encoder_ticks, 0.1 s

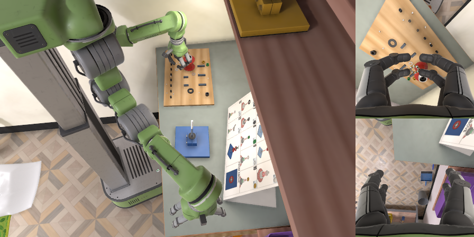R joints 75 -7 81 43 109 160 44, 192 -622 263, 0 0 -100, 98 -18 0, 126, tips 18 -74 147, 18 74 147, -18 74 147, -18 -74 147. L joints -21 -32 72 67 49 -135 2, 411 73 139, 2 1 -100, -37 93 1, 15, tips 18 15 130, 18 -15 130, -18 -17 131, -18 17 131. Torso joints 801. Base. Camera 110 -768 1062, 16 51 -85, 92 -38 -5
2904,1964,2973,2538,3286,3873,2552,126,18,-74,147,18,74,147,-18,74,147,-18,-74,147,1808,1686,2862,2810,2606,517,2075,15,18,15,130,18,-15,130,-18,-17,131,-18,17,131,801,0,0,2048

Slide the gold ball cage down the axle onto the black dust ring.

2905,1965,2975,2536,3286,3874,2551,126,18,-74,147,18,74,147,-18,74,147,-18,-74,147,1697,1709,2895,2775,2638,479,2117,14,18,15,130,18,-15,131,-18,-9,127,-18,9,127,800,0,0,2048
